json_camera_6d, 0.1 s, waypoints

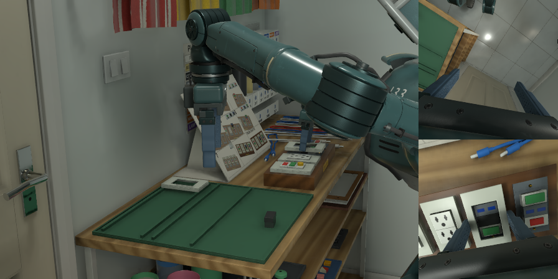R 313 15 1882, -10 95 30, 35 -25 90, 71. L 6 18 1001, 3 97 26, -9 26 -96, 110. Base. Camera 1396, -3 -97 -26
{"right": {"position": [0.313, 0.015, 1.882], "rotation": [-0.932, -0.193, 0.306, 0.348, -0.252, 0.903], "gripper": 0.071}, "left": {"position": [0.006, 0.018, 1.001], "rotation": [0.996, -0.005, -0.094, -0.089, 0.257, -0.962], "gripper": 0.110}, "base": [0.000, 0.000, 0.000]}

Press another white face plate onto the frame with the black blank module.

{"right": {"position": [0.314, 0.019, 1.882], "rotation": [-0.929, -0.196, 0.315, 0.358, -0.252, 0.899], "gripper": 0.061}, "left": {"position": [0.006, 0.019, 1.002], "rotation": [0.996, -0.005, -0.094, -0.090, 0.257, -0.962], "gripper": 0.110}, "base": [0.000, 0.000, 0.000]}
